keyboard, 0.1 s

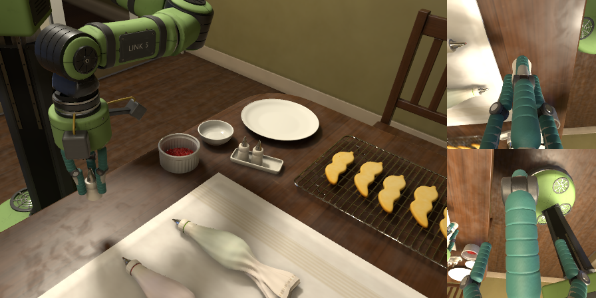R -493 256 463, 0 100 0, -100 0 -8, 102. L -191 449 499, 0 100 0, -93 0 36, 22. Camera 551, 4 59 81, 100 -6 0

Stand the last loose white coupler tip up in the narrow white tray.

L> d21 r1 w12 x3
